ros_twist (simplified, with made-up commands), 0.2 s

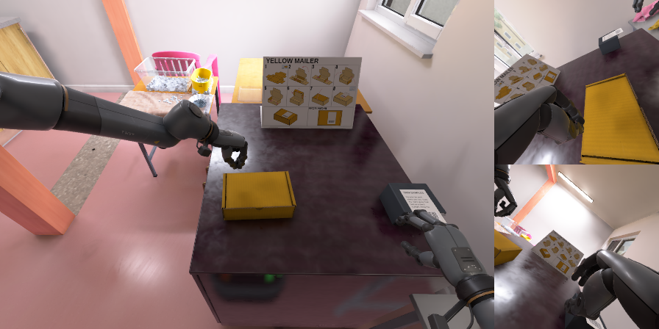R 363 -360 1011, 64 2 -76, 76 2 64, 35, tips 17 21 124, 26 72 125, 6 72 125, -13 40 67. L 599 33 993, -3 -7 -100, -50 87 -5, 0, tips 17 -42 123, 24 -53 125, 6 -50 124, -13 -41 61. Base. Head 0 46. Camera 130 1 1477, 70 0 -72, 0 -100 0

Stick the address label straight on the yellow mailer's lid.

right_twist: {linear: {x: -0.078, y: -0.196, z: 0.024}, angular: {x: -0.01, y: -0.10, z: -0.04}}
right_gripper: {position: 0.035}
right_thumb: {thumb_x: 0.000, thumb_y: 0.000, thumb_z: 0.000}
right_index: {index_x: 0.000, index_y: 0.000, index_z: 0.000}
right_middle: {middle_x: 0.000, middle_y: 0.000, middle_z: 0.000}
right_ring: {ring_x: 0.000, ring_y: 0.000, ring_z: 0.000}
left_twist: {linear: {x: 0.000, y: 0.000, z: 0.000}, angular: {x: 0.00, y: 0.00, z: 0.00}}
left_gripper: {position: 0.000}
left_thumb: {thumb_x: 0.000, thumb_y: 0.000, thumb_z: 0.000}
left_index: {index_x: 0.000, index_y: 0.000, index_z: 0.000}
left_middle: {middle_x: 0.000, middle_y: 0.000, middle_z: 0.000}
left_ring: {ring_x: 0.000, ring_y: 0.000, ring_z: 0.000}
cmd_vel: {linear: {x: 0.000, y: 0.000}, angular: {z: 0.00}}
head: {pan: 0.00, tilt: 0.00}
